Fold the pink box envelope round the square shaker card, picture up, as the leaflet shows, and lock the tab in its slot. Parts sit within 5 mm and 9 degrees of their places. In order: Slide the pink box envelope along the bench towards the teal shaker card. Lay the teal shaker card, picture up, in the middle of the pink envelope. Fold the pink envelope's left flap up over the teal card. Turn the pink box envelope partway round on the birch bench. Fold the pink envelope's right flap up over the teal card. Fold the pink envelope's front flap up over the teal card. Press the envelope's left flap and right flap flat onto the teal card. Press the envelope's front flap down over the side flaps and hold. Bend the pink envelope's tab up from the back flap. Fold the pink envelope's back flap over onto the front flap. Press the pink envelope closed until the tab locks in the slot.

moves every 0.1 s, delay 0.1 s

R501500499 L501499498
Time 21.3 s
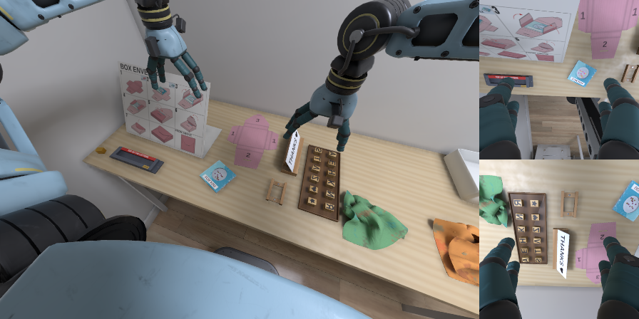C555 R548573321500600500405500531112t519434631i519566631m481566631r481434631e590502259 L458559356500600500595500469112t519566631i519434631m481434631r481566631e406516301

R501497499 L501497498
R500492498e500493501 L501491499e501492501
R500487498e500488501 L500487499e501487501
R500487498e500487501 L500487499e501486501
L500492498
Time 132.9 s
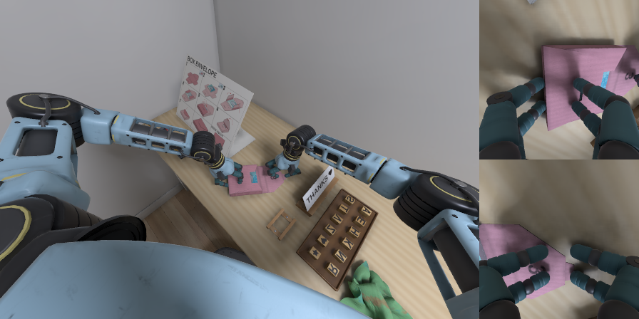C555 R542645334491600499599509510023t519481609i519520609m481521610r481481609e590569275 L493636324533594504594466510036t518526631i519474631m481474632r481526631e407552311

R498499499502501486500
R498499499502500484500i500500499m500494499 Li500504499m500504499
R498498499502500483500 Lr500498500
R497497499502500483500m500493496
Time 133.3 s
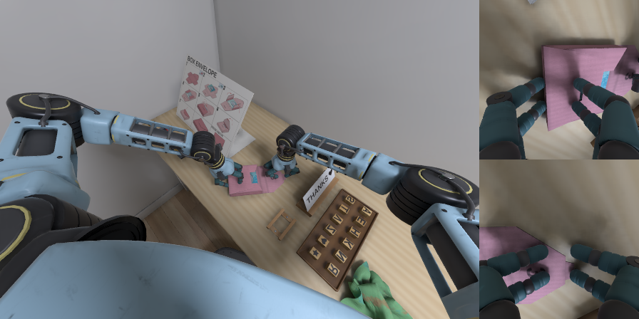C555 R543644334507600500599493510023t519481609i519520610m481521612r481481609e585567277 L493636324533594504594466510036t518526631i519474631m481474631r481526631e407552311

R496498499502500485500t500499501 Lt501498500
R495498498502500488500m500493495r500499501
R494499498501500491500m500493494 Lr500498500
R494500498m500493494 Lr500498500
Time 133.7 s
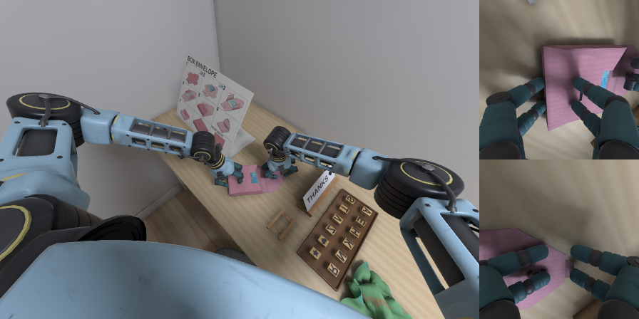C555 R542644334525597502596475510023t519481609i519520609m481521612r481481609e579565280 L493636324534594504594466510035t519525631i519474631m481474631r481526631e407552311

R493501498500501500500m500493494 Li500505500
R493503498500501506500m500493495 Lt500498500
R494504498500500510500 Lm500505499
R495504498499500513500m500503502 Lt499498499
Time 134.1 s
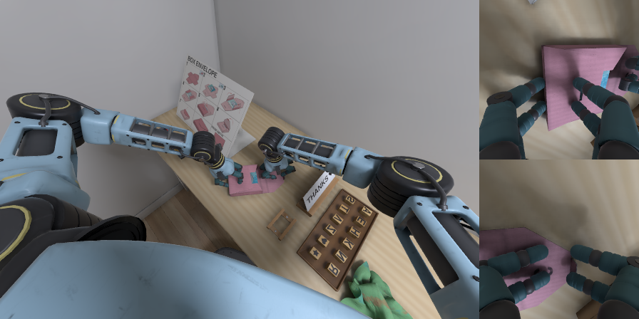C555 R540644333527596502596473510022t519481609i519520609m481515606r481481609e577565281 L494636324534594504594466510035t519525631i519475631m481475631r481526631e407552311

R496504498499500514500m500505503 Lr500498499
R496503499499500513500m500505503
R497503499499500511500 Li500505499
R498502499499500508500t500497502r500497502 Lr500498500
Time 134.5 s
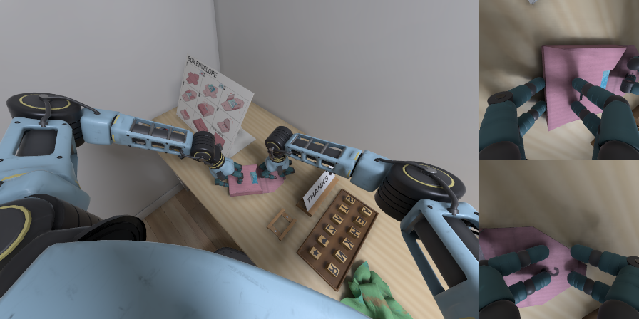C555 R538644333512599501599488510022t519482608i519520609m481518608r481482608e581567279 L493636324534594504594466510033t518524631i519475632m481475631r481525631e407552311

R500497498498500510500 Lt500500501
R503489499498500514500r500496502
R509484500499500516500r500498501 Li500504499m500504500
R515483500499500516500t500501500r500500499
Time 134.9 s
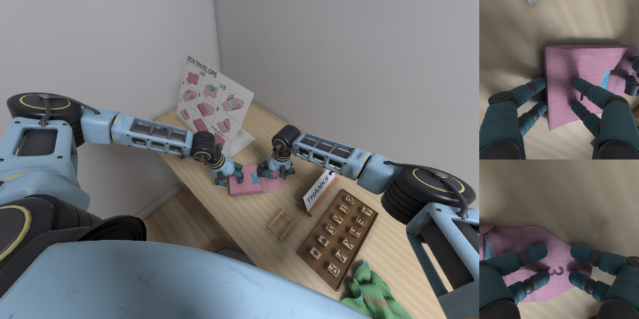C555 R537644333499600499599501510024t519480610i519520609m481519609r481480610e585567277 L494636324534594504594466510033t518525631i519476631m481476631r481525631e407552311

R513488500499500512500t500501499r500501499 Li500502499m500502500
hold
Lt500499499i500501499m500501500
R501499499 Lr500499500
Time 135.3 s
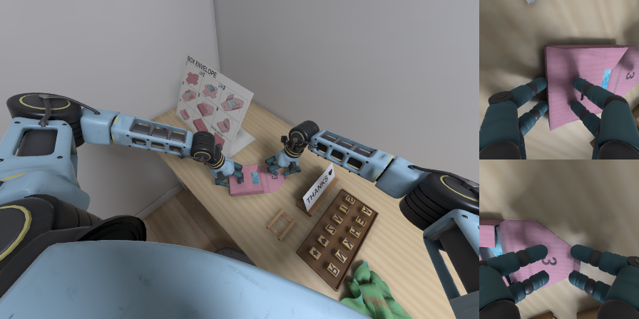C555 R541639333485599498598516510023t519480609i519520609m481519609r481480609e592567273 L493636324534594504594466510032t518525632i519477631m481477631r481525631e406552311

Li500500499m500500499
hold
R502500499 Lt500501500i500499500
R507503500500500498500 Li500498501m500499501
R512506500501500497500
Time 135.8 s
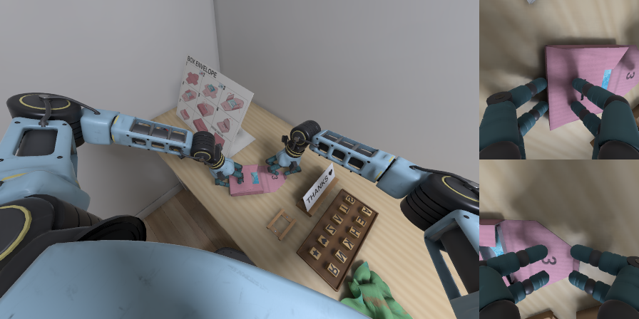C555 R541639333484599498598516510023t519480609i519520609m481519609r481480609e592567273 L493636324534594503594466510032t518525631i519477630m481477630r481525631e407552310

R513510500 Lm500498501
R510513500 Lm500499500
R505512500500500498500
R500509499500500497500
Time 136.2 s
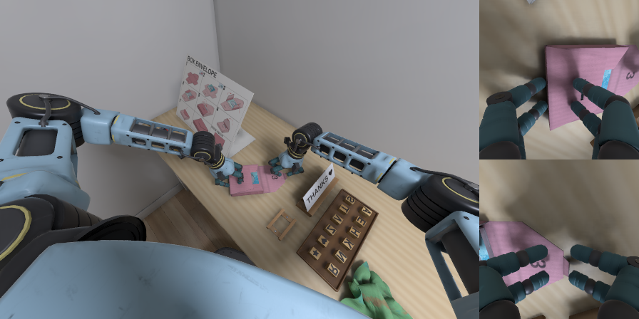C555 R545642334486599499599514510023t519480609i519520609m481519609r481480609e593568272 L493636324534594503594466510034t518525631i519475631m481475631r481525631e407552311

R497505498501500493500
R495503498501500491500 Lr500500499
R494500499502500489500
R493500499502500488500 Lr500501500
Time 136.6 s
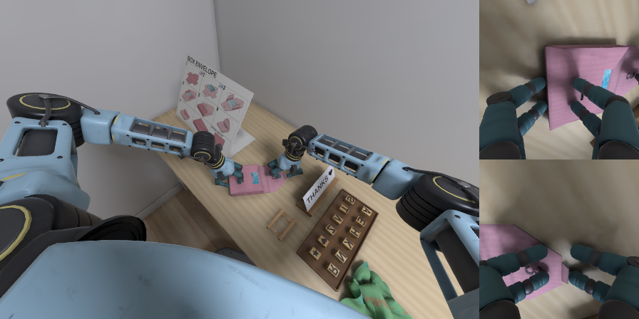C555 R544645334493600499599507510023t519480609i519520609m481519609r481480609e590568274 L493636324534594503594466510034t518525631i519475631m481475631r481524631e407552311

R492499498502500488500
R492499498501500491500
R491500498r500500501
R491501498m500499500 Lr500501501
